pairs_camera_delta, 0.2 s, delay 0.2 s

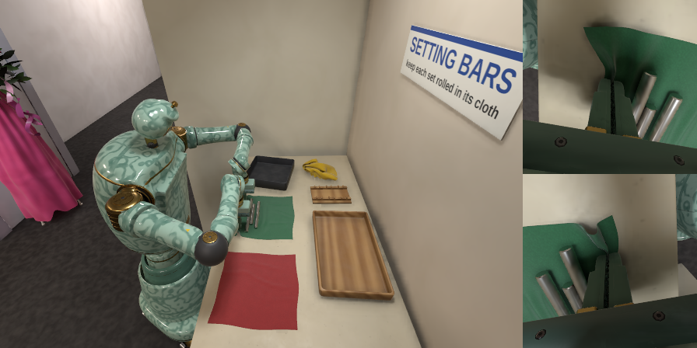R -95 212 1059, 5 82 58, -100 -1 10, 2. L -81 130 1175, 4 82 57, 100 1 -9, 2. Base. Camera 786, -5 -82 -57

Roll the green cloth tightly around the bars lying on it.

R: position x=+5 y=-5 z=-4 rotation rx=-0.2 ry=-1.2 rz=+1.7 grip=+1 | L: position x=+3 y=-5 z=-3 rotation rx=-0.2 ry=-1.2 rz=+1.7 grip=+1 | base forward=+0 left=+0 turn_left=+0.0
